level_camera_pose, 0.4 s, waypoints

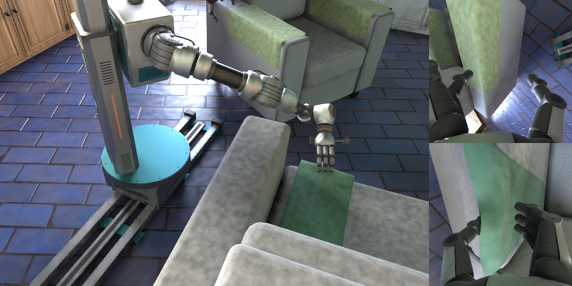R 440 1028 1013, -7 58 -81, -21 -80 -55, 52, tips 0 -36 145, 23 33 147, 0 34 146, -23 33 146. L 53 723 1854, 51 82 27, -73 57 -37, 100, tips 0 60 145, 23 -102 129, 0 -58 147, -23 -102 129. Base. Camera 1476, 0 66 75, 100 0 0
R610757503493558419479420445052t500500500i500500500m500500500r500500500 L513681713551582527427557463100t500500500i500500500m500500500r500500500 B500500500

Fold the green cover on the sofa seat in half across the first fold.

R611756505493558419479420445040t500508499i500495500m500494500r500494500
